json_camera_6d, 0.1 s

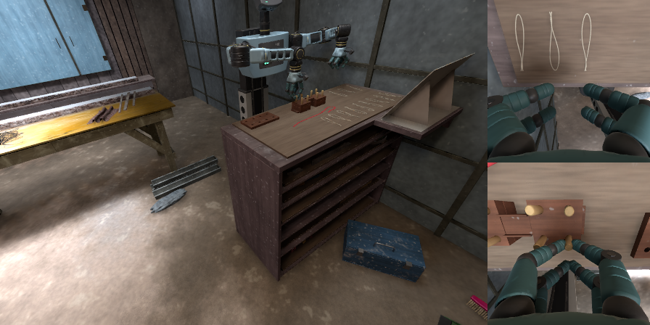R 288 -381 1269, 8 82 56, -83 37 -42, 4, tips 18 -10 129, 19 10 130, -19 6 130, -19 -4 130. L 606 -599 1437, 8 82 57, -83 37 -41, 34, tips 19 25 109, 19 -25 110, -19 -25 110, -19 25 110. Base. Camera 1403, -8 -82 -57
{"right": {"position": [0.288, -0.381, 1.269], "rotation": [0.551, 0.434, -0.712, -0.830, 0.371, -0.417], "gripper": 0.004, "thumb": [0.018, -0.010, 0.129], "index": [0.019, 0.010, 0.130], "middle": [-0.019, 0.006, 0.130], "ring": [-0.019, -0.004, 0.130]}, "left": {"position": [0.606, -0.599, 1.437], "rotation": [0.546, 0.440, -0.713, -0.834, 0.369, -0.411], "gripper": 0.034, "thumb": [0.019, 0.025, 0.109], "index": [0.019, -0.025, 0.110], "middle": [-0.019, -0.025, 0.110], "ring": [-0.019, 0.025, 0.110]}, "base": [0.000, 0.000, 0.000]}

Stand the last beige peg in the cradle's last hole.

{"right": {"position": [0.288, -0.383, 1.267], "rotation": [0.552, 0.441, -0.708, -0.830, 0.371, -0.416], "gripper": 0.006, "thumb": [0.018, -0.012, 0.129], "index": [0.019, 0.012, 0.130], "middle": [-0.019, 0.008, 0.130], "ring": [-0.019, -0.006, 0.130]}, "left": {"position": [0.607, -0.599, 1.437], "rotation": [0.546, 0.441, -0.712, -0.834, 0.368, -0.411], "gripper": 0.034, "thumb": [0.019, 0.025, 0.110], "index": [0.019, -0.025, 0.110], "middle": [-0.019, -0.025, 0.110], "ring": [-0.019, 0.025, 0.110]}, "base": [0.000, 0.000, 0.000]}
